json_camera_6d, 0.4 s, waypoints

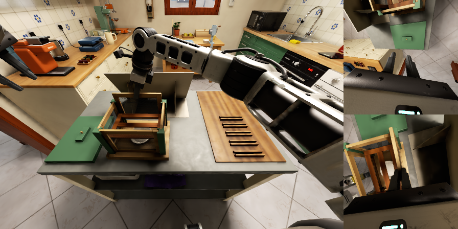R -146 -85 481, -34 65 68, 1 -72 70, 7. L -364 -84 277, -14 40 90, -37 82 -43, 28. Base. Head -5 46. Camera 507, 0 -70 -71
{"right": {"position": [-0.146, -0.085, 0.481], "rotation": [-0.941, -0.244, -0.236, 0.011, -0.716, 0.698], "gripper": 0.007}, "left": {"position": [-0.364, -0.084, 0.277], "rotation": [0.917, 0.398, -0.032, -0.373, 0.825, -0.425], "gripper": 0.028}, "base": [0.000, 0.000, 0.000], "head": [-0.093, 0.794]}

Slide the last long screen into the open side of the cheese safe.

{"right": {"position": [-0.147, -0.057, 0.509], "rotation": [-0.940, -0.245, -0.239, 0.012, -0.720, 0.694], "gripper": 0.000}, "left": {"position": [-0.363, -0.084, 0.277], "rotation": [0.916, 0.400, -0.034, -0.375, 0.823, -0.427], "gripper": 0.028}, "base": [0.000, 0.000, 0.000], "head": [-0.091, 0.794]}
